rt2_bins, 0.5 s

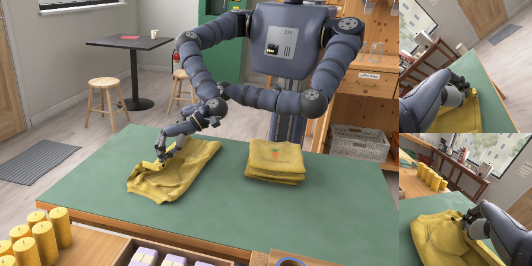R 689 -89 73, 36 -10 -93, 64 -70 32, 0, tips 18 50 120, 23 60 127, 4 51 123, -13 49 122, -28 51 109. L 426 -209 44, 7 -14 -99, -43 89 -16, 0, tips 13 -50 120, 25 -54 125, 4 -57 127, -12 -47 121, -27 -51 109. Base. Camera 1354 510 583, -74 -52 -43, -59 80 3

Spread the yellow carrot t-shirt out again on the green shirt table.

0 125 142 111 107 120 141 255 128 128 128 128 128 128 128 128 128 128 128 128 128 128 128 127 133 121 114 121 128 255 128 128 128 128 128 128 128 128 128 128 128 128 128 128 128 128 128 128
